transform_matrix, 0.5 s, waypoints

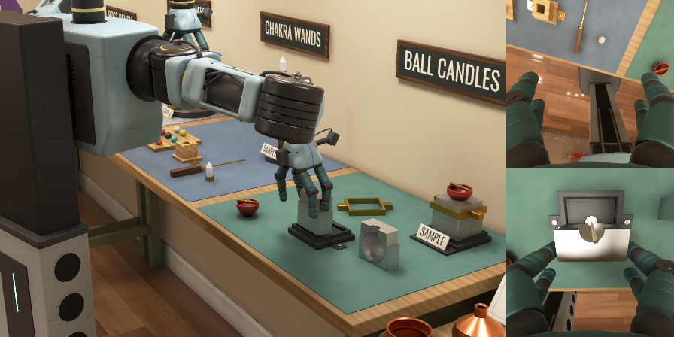R 308 -332 87, 11 -4 -99, -27 -96 1, 65, tips 18 -38 131, 19 43 131, -19 52 131, -19 -52 131. L 385 109 295, 0 0 -100, 0 -100 0, 112, tips 19 66 131, 19 -66 131, -19 -66 131, -19 66 131. Camera -776 -1222 643, 68 65 -33, 69 -73 -1
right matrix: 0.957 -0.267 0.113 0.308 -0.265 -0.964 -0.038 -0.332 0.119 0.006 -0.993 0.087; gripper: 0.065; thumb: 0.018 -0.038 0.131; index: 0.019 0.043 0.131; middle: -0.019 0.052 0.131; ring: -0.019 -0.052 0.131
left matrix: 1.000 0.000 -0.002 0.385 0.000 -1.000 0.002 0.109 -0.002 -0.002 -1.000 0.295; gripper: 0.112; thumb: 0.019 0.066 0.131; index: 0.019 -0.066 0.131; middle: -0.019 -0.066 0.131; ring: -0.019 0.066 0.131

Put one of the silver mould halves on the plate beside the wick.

right matrix: 0.957 -0.267 0.115 0.308 -0.265 -0.964 -0.038 -0.332 0.121 0.006 -0.993 0.084; gripper: 0.050; thumb: 0.019 -0.029 0.131; index: 0.019 0.026 0.130
left matrix: 1.000 0.000 -0.001 0.385 0.000 -1.000 0.001 0.109 -0.001 -0.001 -1.000 0.295
